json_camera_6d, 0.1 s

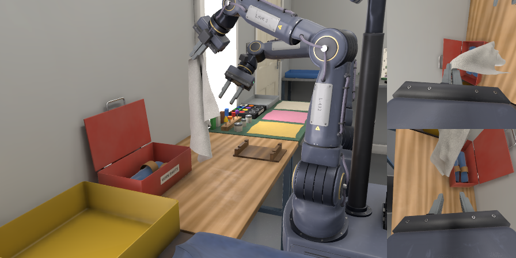R 128 -119 1392, -54 83 -12, -82 -50 28, 40. L 4 -243 1176, -55 52 66, 62 78 -10, 2. Camera 560, -4 -96 -28
{"right": {"position": [0.128, -0.119, 1.392], "rotation": [-0.179, -0.249, -0.952, -0.820, -0.498, 0.284], "gripper": 0.040}, "left": {"position": [0.004, -0.243, 1.176], "rotation": [0.562, -0.355, 0.747, 0.620, 0.778, -0.097], "gripper": 0.002}}

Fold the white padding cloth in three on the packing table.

{"right": {"position": [0.128, -0.119, 1.392], "rotation": [-0.179, -0.249, -0.952, -0.820, -0.498, 0.284], "gripper": 0.040}, "left": {"position": [0.004, -0.243, 1.176], "rotation": [0.563, -0.356, 0.746, 0.620, 0.778, -0.097], "gripper": 0.000}}
